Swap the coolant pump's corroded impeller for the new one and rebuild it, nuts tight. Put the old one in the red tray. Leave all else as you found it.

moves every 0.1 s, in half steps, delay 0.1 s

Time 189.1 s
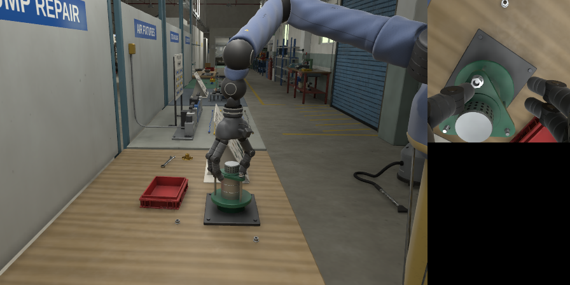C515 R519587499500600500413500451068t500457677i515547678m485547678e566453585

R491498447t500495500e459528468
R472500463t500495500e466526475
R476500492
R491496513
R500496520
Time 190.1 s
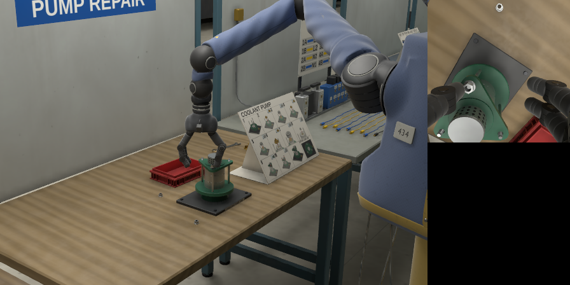C519 R490680725501600500401501512082t500443677i515547678m485547678e578548767

R520498510t500513499
R534496484t500510499
R534496460
R500496454t500498500
R462498462t500495501e448528498
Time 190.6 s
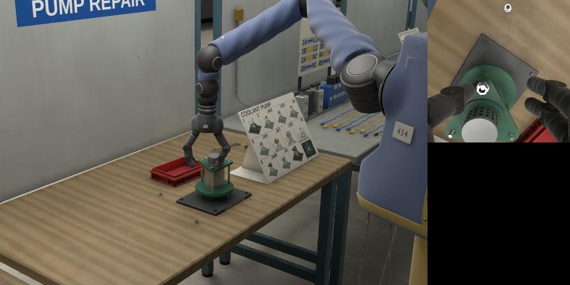C519 R495680722500600500401500511068t500457676i515547678m485547678e582546767

R458498486e456526498
R478498508t500497500
R500496516
R510496516
R512498524
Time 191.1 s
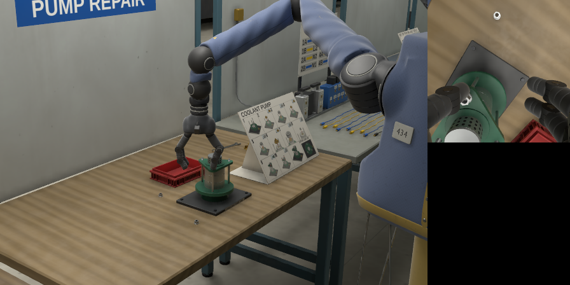C519 R489680720500600500401500512076t500449677i515547678m485547678e577549767

R508498530
R500498530t500506500
R496500522t500510500
R506500516t500512500
R520498510t500513500
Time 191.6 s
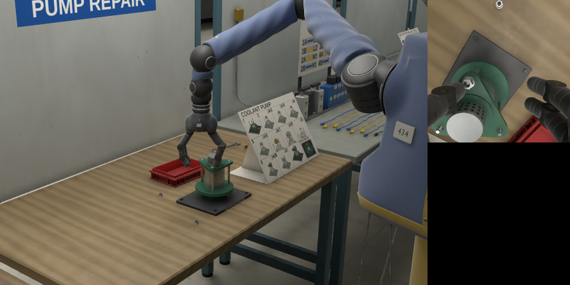C519 R490680726500600500401500512080t500445677i515547678m485547678e579548767

R534496486t500510500
R538496464
R528496466t500497500
Rt500495500
Rt500495500
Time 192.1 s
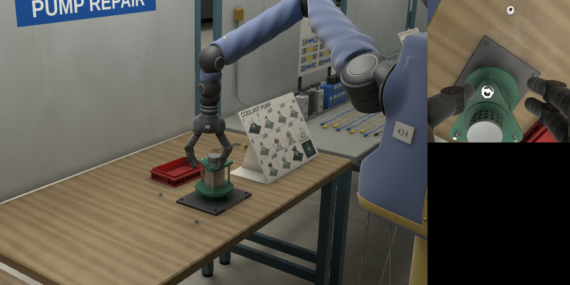C519 R497680722499600500401499511070t500455677i515547678m485547678e583545767

hold
hold
hold
R474496484e468520500
R450496474e444530498
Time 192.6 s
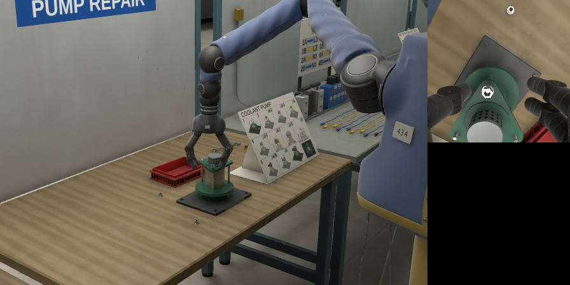C519 R496680722500600500401500511073t500452677i515547678m485547678e583545767

R454498484
R478500506
R500498516
R510496516
R510496524t500503500
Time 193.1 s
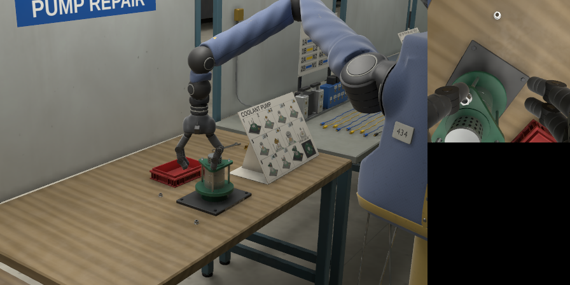C519 R489680720500600500401500512077t500448677i515547678m485547678e576549767

R506498530t500504500
R500498528t500508500
R496498518t500511500
R506498512t500512500
R520498506t500512499
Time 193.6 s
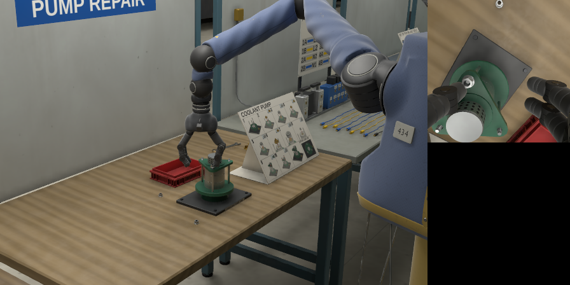C519 R490680726500600500401500511078t500447677i515547678m485547678e579547767

R534496484t500509499
R538494464t500503499
R526496468t500497500
R510498486t500494501
hold
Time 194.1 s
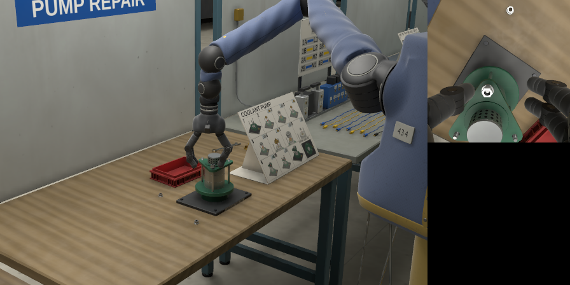C519 R496680722500600500401499511071t500454676i515547678m485547678e583545767

Rt500497500
R502498498t500504493i500496494m500496494
R506496496t500509489i500488483m500488483
R512496494t500512484i500488483m500488483e506508504
R514498492t500511488i500490489m500490489
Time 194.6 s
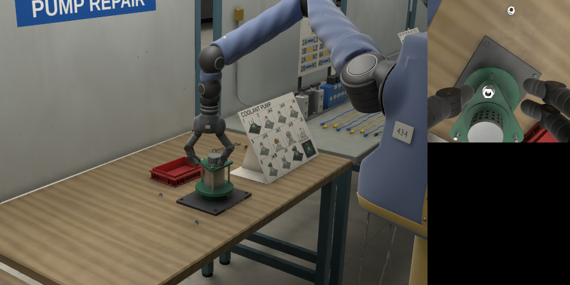C519 R497680722500600500401500511052t500461666i515535664m485535664e584546767

R516498490i500490496m500490496
R514498490t500504498i500489499m500489499
R512498492t500503500i500495500m500495500
R508500496t500505500i500495500m500495500
R504502498t500506500
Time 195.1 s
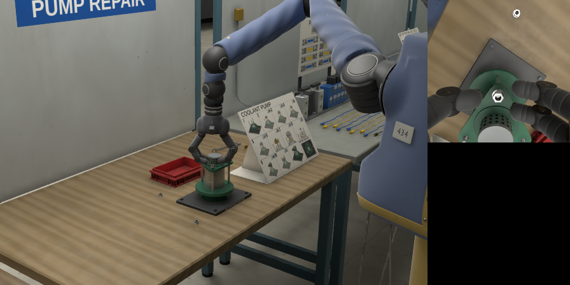C519 R500680720500600500401500511032t500470659i515524660m485525660e585545768

R502504498500504500500t500502500i500499500m500499500
R500506498500508500500t500503499i500498499m500498499
R500506498500516500500t500499500i500499500m500499500
R500506498500522500500t500502499i500498499m500497499
R500508498500524500500t500503500i500500501m500500501
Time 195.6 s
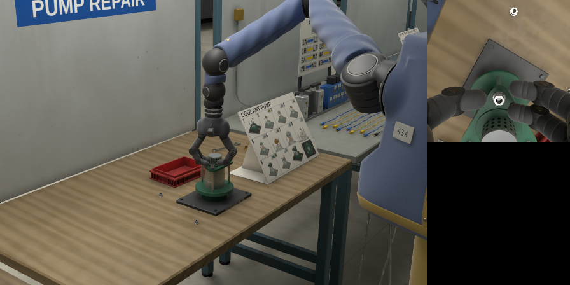C519 R500682720500600500402500519025t500474658i515521660m485521660e585546768

R500508498500526500500t500503500i500499500m500499500
R500506498500524500500i500501501m500501501
R500504498500522500500m500501500
R500500500500514500500i500501500
R500498500500508500500
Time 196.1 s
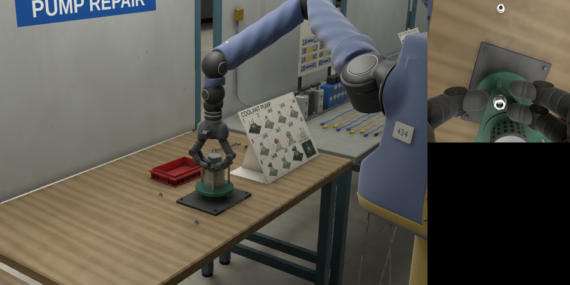C519 R500684720500600500408500539022t500477658i515521660m485521660e583548768

hold
hold
Rt500504500i500496500m500496500
Rt500505500i500495500m500495500
Ri500495500m500495500
Rt500503500i500495500m500495500
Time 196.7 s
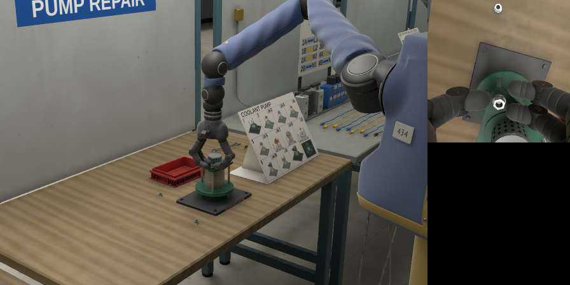C519 R500684720500600500409500541017t500480658i515519660m485519660e583548768

Rt500503500i500495500m500495500
Rt500503500i500495500m500498500
Rt500503500i500495500m500501500
Rt500499500i500495500
Ri500495500
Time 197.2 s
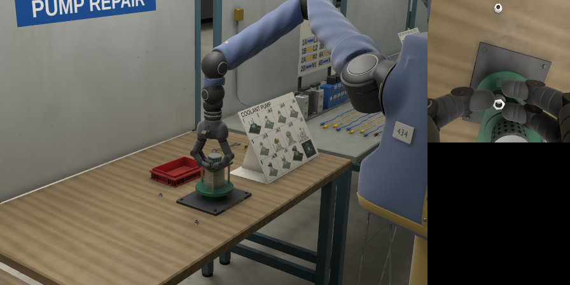C519 R500684720500600500409500541007t500484659i515512660m485515661e583548768

Rt500502499i500499499m500497499
Rt500505498i500499498m500494498
Rt500503500i500499500m500496500
Rt500501499i500499500m500499499
Rt500504498i500497500m500496498
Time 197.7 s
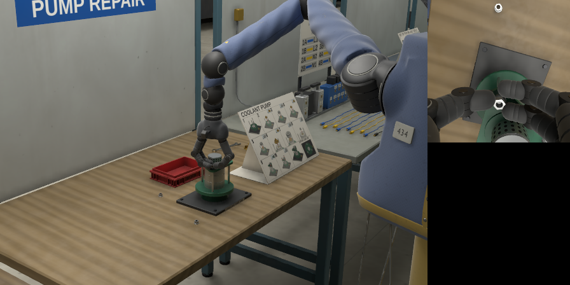C519 R500684720500600500409500541005t500484659i515508659m485515661e583548768

Rt500506496i500496498m500494496
hold
R502498498500496500500t500507497i500497499m500493497
R502498496500478500500
R504496496500458500500e498502500
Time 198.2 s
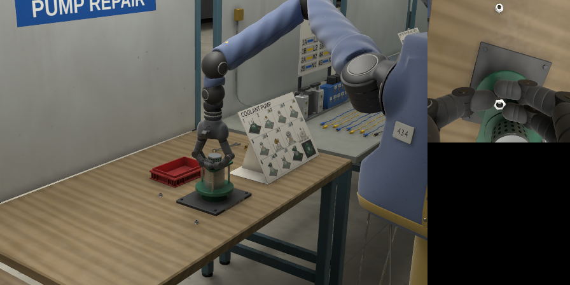C519 R500684720500600500408500539002t500485658i515503658m485515661e583548768

R504498496500442500500
R504498496500432502500
R504496496500428502500
R504496494500428500500t500503498i500502501m500496498e494494498
R504496494500426500500
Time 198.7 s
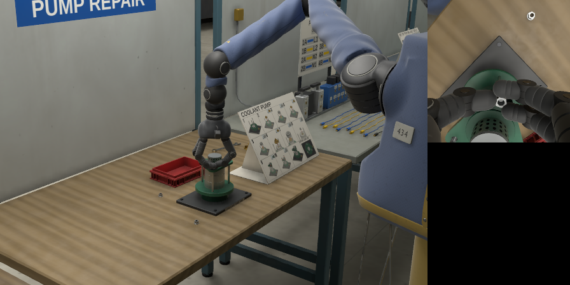C519 R501684721500600500401500485000t500486658i515503658m485514661e584545767

R502496492500426500500
R504496492502432500500t500504498i500500501m500496498
R504494490500440500500i500499500m500496498e496496498
R506490488500462500500t500505498m500496498
R506486486i500498499
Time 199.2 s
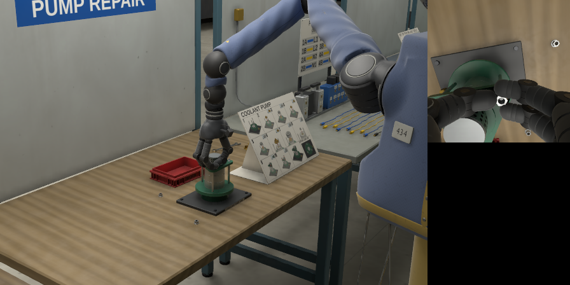C519 R501684722500600500426500433000t500486658i515504659m485512661e584542766

R506480486t500506497i500497499m500495497
R506474486
R504472494t500506497
R500476500
R498484502m500494496
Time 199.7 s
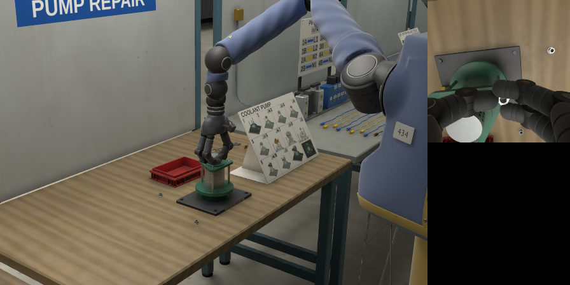C519 R502679720500600500428500431000t500488658i515502658m485512661e585540766

Rt500505497i500498499
hold
hold
R498470496
R488448494500502502500t500506497m500493496
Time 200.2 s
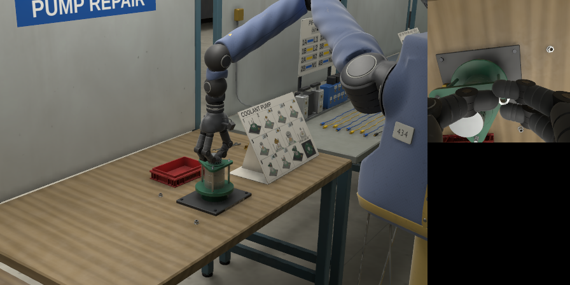C519 R501676721500600500428500431000t500489658i515502658m485512661e587539765

R458452482500508502500
R426472470500514500500e430530500
R402492463500518498500i500498499
R396508463500520498500
R404528463500518500500
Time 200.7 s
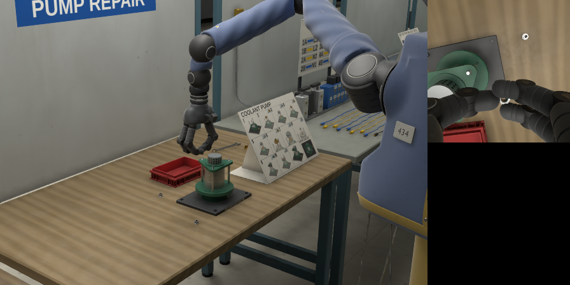C519 R485670715500600500421500439000t500489658i515502658m485512661e576542765

R418548466500516502500
R436570474502512502500
R450584480502510502500
R462596484502508502500
R470600488500506502500
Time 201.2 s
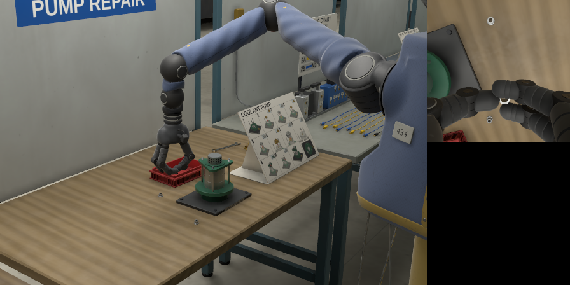C519 R465690708501600500413501450000t500489658i515501658m485512661e549559760

R480600492500504502500e452554488
R490596496
R498582496
R504568500
R504550500
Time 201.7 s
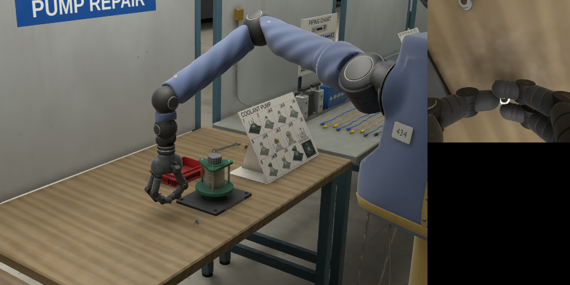C519 R462714706501600500413501451000t500489658i515501658m485512661e539570757

R504536502
R502518500
hold
hold
hold
hold
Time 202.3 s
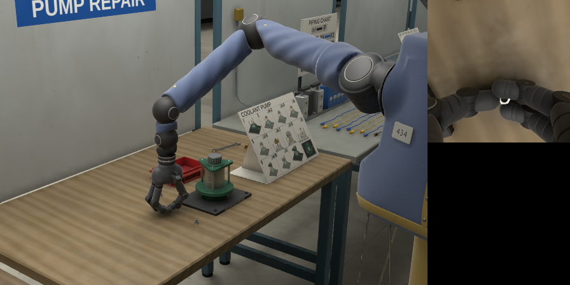C519 R462719707500600500413500451000t500489658i515501658m485512661e537572757

hold
R504496500
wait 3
R502500500
R502504500
R502508498
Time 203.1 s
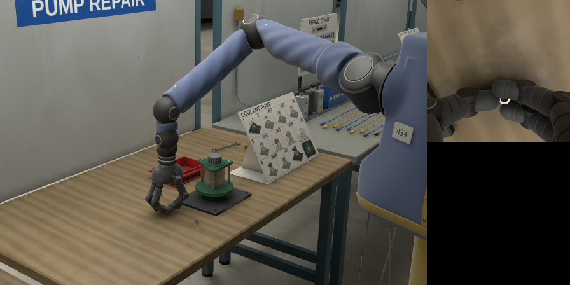C519 R462720707500600500413500451000t500489658i515501658m485512661e537572757

R504508498
R504508500500502502500
R502496500500500500500
hold
R502496498500500500500
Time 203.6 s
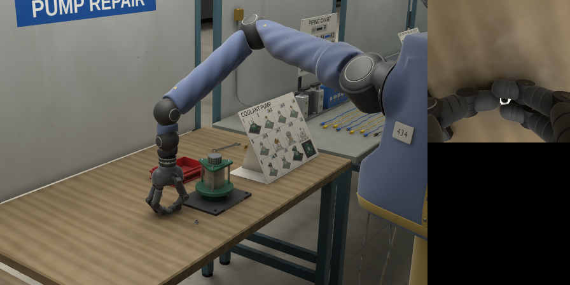C519 R462721707500600500413500451000t500490658i515501657m485512661e537572756

R504496500
hold
hold
Rt500504497i500499500m500494497
Rt500495502i500510505m500503501
Rt500485504i500527508m500515504
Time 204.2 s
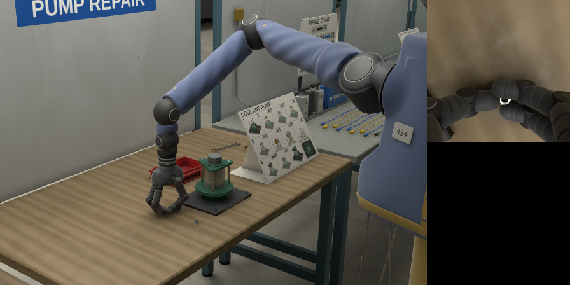C519 R462721707500600500412500452000t500490658i515501657m485512661e537572756

Rt500474506i500535508m500524505
Rt500477505i500532506m500522504
Rt500482503i500525503m500520503
Rt500487502i500519502m500515502
Rt500490502i500514502m500512502
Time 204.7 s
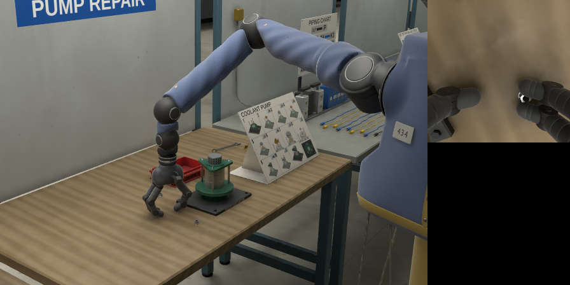C519 R462720707500600500412500452048t500465663i515535665m485536665e537571757

Rt500493502
Rt500494502i500506502m500505502
R504498500t500495501i500503502m500503502
R504476500t500496501i500501502m500501502
R504444500i500498501m500499501
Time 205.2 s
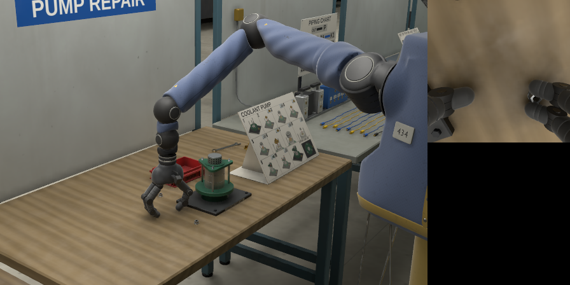C519 R462719707500600500412500452066t500457664i515547666m485545666e538571757

R504410500t500503500i500496500m500496500
R508392502t500504501i500495500m500496500
R516388506500496500500i500494500m500495500
R522390514500494500500t500502500i500494499m500496499e544462512
R528392520500492498500m500497499e552460514
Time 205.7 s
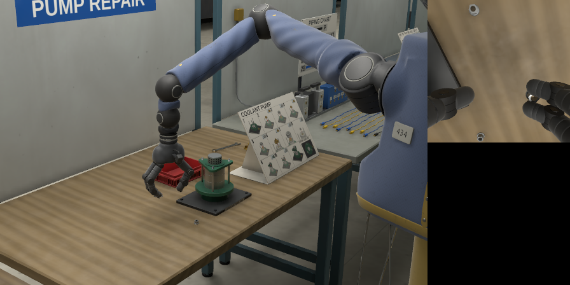C519 R464695708499600500413499450060t500459665i515542668m485541667e549559760

R536396524500490498500i500496499m500498499e556454512
R548406532500486498500i500497499e566446512
R562420542500480498500e574444510
R576444554500476498500i500499499e586444510
R588470560500474498500i500501500
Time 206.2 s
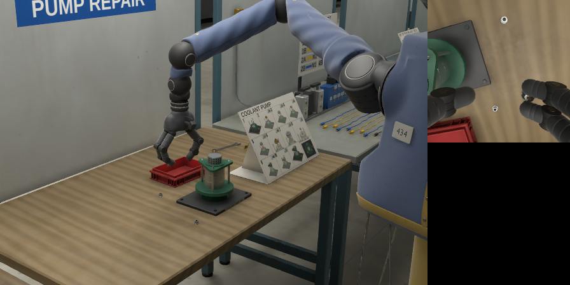C519 R474673715499600500419500441056t500460664i515537666m485538666e564548763

R590488564500474500500
R590498564500472500500
R588506562500472498500i500501500e582470502
R576520552500478498500
R546540530500488500500
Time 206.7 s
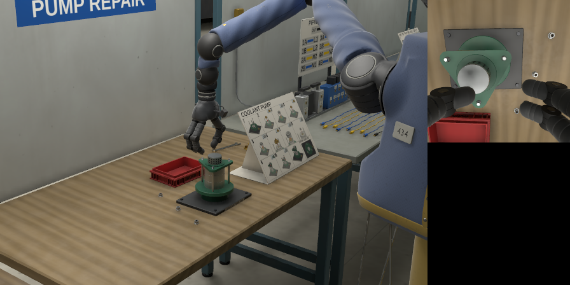C519 R498671733500600500438500422056t500459665i515538666m485538666e592534764

R518552512500494500500
R502550502
R498536498
R500516496
hold
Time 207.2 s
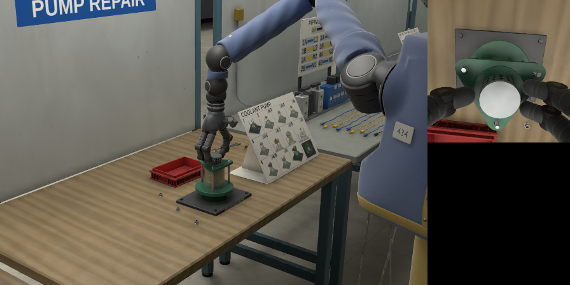C519 R502682736500600500441500419056t500459665i515538666m485538666e590537765

hold
hold
hold
hold
R498500498
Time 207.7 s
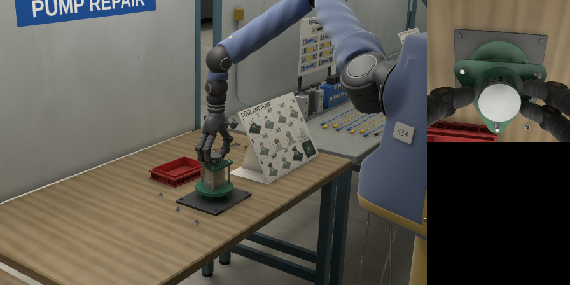C519 R502682736500600500441500419056t500459665i515538666m485538666e590537765

hold
hold
hold
Rt500504496i500495494m500496494
Rt500506494
Ri500496496m500496496
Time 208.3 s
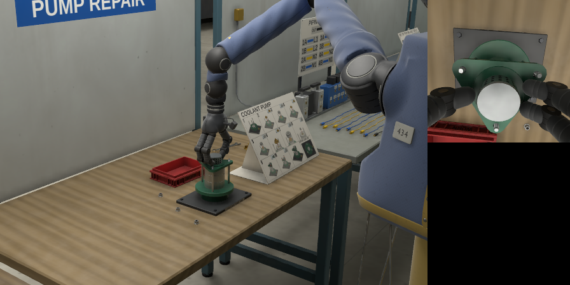C519 R502683736500600500441500419054t500461664i515537664m485537665e590538765

Ri500496499m500496499
Rt500496504i500495499
Ri500495500m500494500
Ri500499500m500494500
Rt500501500m500499499
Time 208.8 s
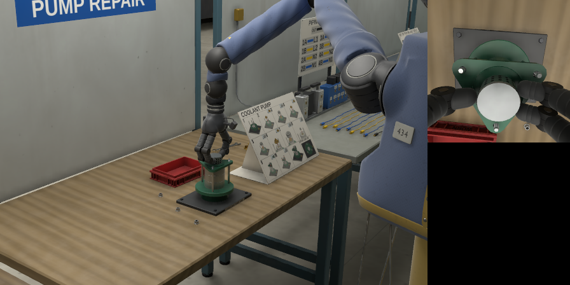C519 R502683736500600500441500419047t500461663i515530660m485530661e590538765

R502498498t500510495i500495498m500496498
Rt500515492i500491496m500492496
Rt500516492i500488495m500489495
Rt500514494
R502490498t500513494m500488496
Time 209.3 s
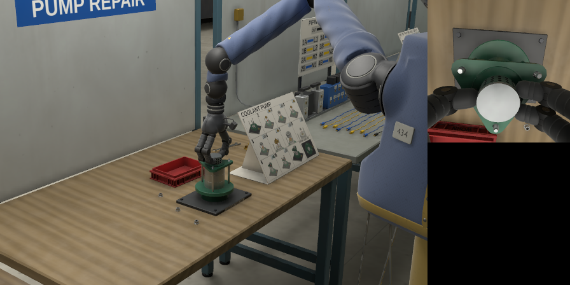C519 R502683736500600500441500419041t500465660i515529659m485529660e590538765

R502480498
R502468498
R500458498
R500454498
R502470498
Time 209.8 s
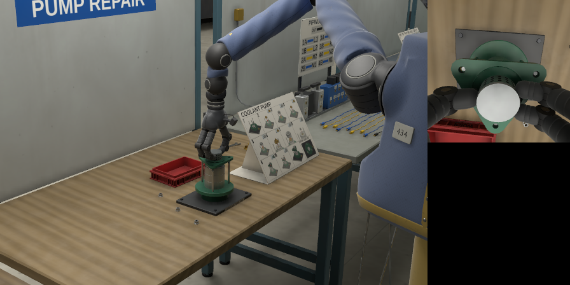C519 R502678736500600500441500419041t500465660i515528659m485528660e592535765

hold
hold
hold
R478482492500496500500
R454472486500490500500e456514500
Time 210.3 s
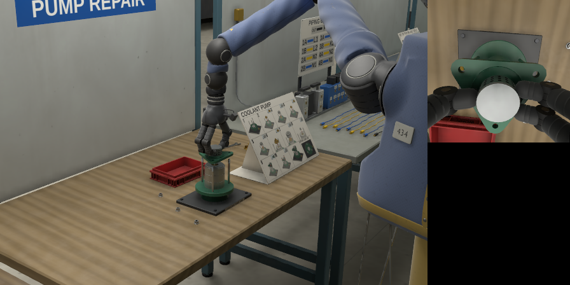C519 R502675736500600500441500419041t500465660i515528659m485528660e593534764

R422478478502482500500e428524500
R402490471502476500500e404534495
R390498467500474500500
R388500467500474500500
R394512469502474500500
